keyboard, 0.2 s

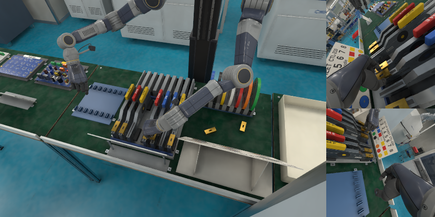R -440 704 654, -16 98 -8, 46 0 -89, 16, tips 15 25 124, 15 68 125, 6 43 74, -10 40 66, -21 39 59. L -97 813 450, 0 100 0, 95 0 -30, 9, tips 15 -30 124, 15 -64 125, 6 -45 63, -10 -43 56, -22 -41 51. Base. Camera 1716, -5 80 59, 100 7 0

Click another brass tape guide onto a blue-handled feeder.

R> x1 L> f1 x9
